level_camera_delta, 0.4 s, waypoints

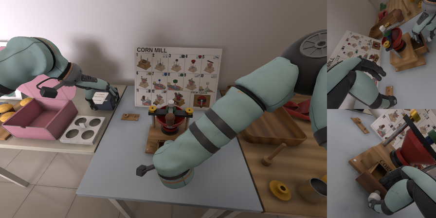R 17 459 237, 1 100 2, 8 -2 100, 24, tips 13 20 104, 20 57 105, 6 57 106. L -194 301 344, 0 100 0, -88 0 -48, 43, tips 12 -11 104, 20 -67 105, 5 -67 105. Base. Camera 502, 0 68 73, 100 0 0

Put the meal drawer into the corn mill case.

R499492500500500500501t500499500i500501500m500501500 L500500500500500500501t500501500i500500500m500500500 B500500500
